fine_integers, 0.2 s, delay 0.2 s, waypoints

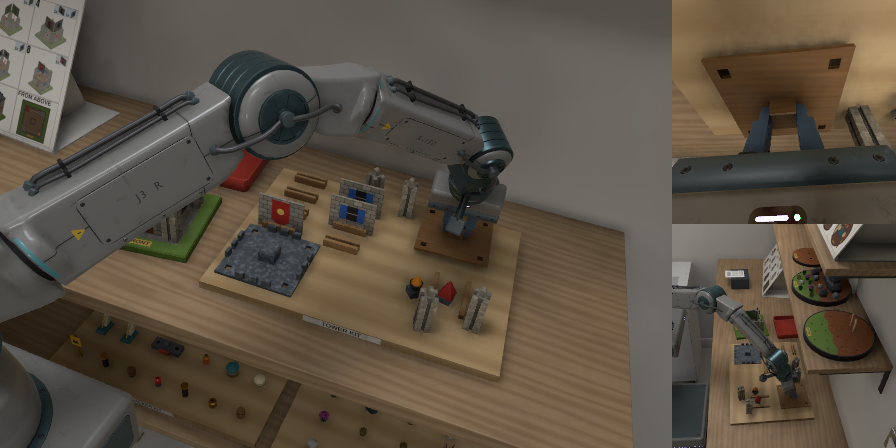R 689 -408 44, 38 3 -93, -8 100 0, 25. Camera -165 -442 685, 75 22 -63, 35 -93 9
68922,-40800,4402,-1055,27516,175,2508

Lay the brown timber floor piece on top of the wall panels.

68931,-40807,5186,-1171,27587,195,8
